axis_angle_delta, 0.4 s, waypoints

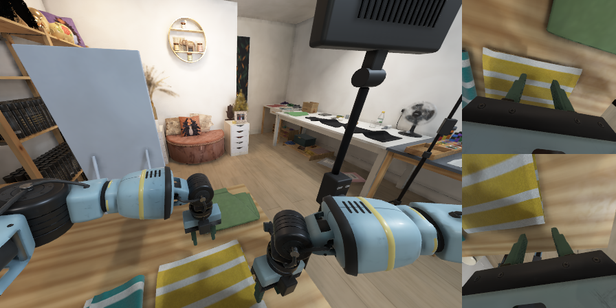R 402 -66 385, -7 13 -99, 44 -89 -14, 50. L 527 134 390, 0 1 -100, 43 -90 -1, 50. Base. Head 6 26. Camera 190 9 877, 90 9 -44, 10 -100 0

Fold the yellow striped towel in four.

right position: 0.0 0.0 0.2
left position: 0.0 0.0 0.2; rotation: 0.43 0.03 -0.90 0.3
base: 0.0 -0.1 -0.1
head: 0.1 0.0
